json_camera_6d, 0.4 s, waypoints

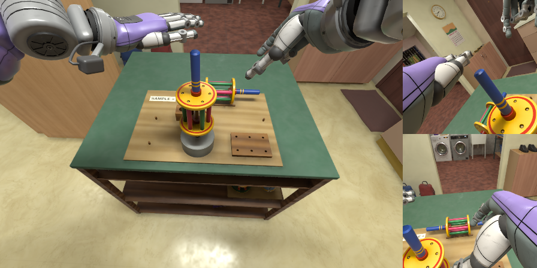R 106 -137 321, -52 29 80, 42 -73 54, 43, tips 15 7 125, 15 87 126, 6 43 73, -10 40 65. L -65 -161 390, 35 28 90, -65 76 2, 30, tips 55 -104 75, 27 -144 96, 4 -153 102, -18 -145 97. Base. Head 3 53. Camera 549, 0 -60 -80
{"right": {"position": [0.106, -0.137, 0.321], "rotation": [-0.744, -0.617, -0.256, 0.421, -0.730, 0.538], "gripper": 0.043, "thumb": [0.015, 0.007, 0.125], "index": [0.015, 0.087, 0.126], "middle": [0.006, 0.043, 0.073], "ring": [-0.010, 0.040, 0.065]}, "left": {"position": [-0.065, -0.161, 0.390], "rotation": [0.673, 0.592, -0.444, -0.653, 0.757, 0.018], "gripper": 0.030, "thumb": [0.055, -0.104, 0.075], "index": [0.027, -0.144, 0.096], "middle": [0.004, -0.153, 0.102], "ring": [-0.018, -0.145, 0.097]}, "base": [0.000, 0.000, 0.000], "head": [0.051, 0.931]}

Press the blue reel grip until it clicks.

{"right": {"position": [0.116, -0.133, 0.318], "rotation": [-0.746, -0.616, -0.253, 0.420, -0.730, 0.540], "gripper": 0.044, "thumb": [0.015, 0.006, 0.125], "index": [0.015, 0.087, 0.126], "middle": [0.006, 0.044, 0.074], "ring": [-0.010, 0.040, 0.066]}, "left": {"position": [0.009, -0.159, 0.405], "rotation": [0.673, 0.595, -0.439, -0.653, 0.757, 0.024], "gripper": 0.030, "thumb": [0.055, -0.104, 0.074], "index": [0.027, -0.143, 0.097], "middle": [0.004, -0.153, 0.102], "ring": [-0.017, -0.145, 0.098]}, "base": [0.000, 0.000, 0.000], "head": [0.051, 0.931]}
